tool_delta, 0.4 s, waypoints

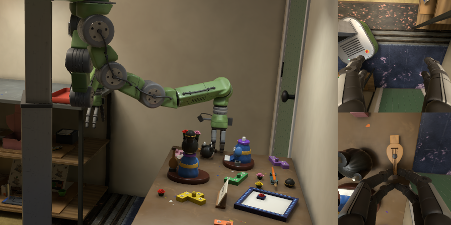R 231 567 1752, 0 100 -7, 8 7 99, 7, tips 18 -10 147, 18 13 147, -18 7 146, -18 -7 146. L -350 611 2228, 0 100 0, 16 0 99, 126, tips 18 74 147, 18 -74 147, -18 -74 147, -18 74 147. Base. Camera 1385, 1 23 97, 100 -6 0

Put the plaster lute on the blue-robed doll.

R552495416500500500497t500501500i500498499m500498500r500501499 L500500500500500500500 B500500500
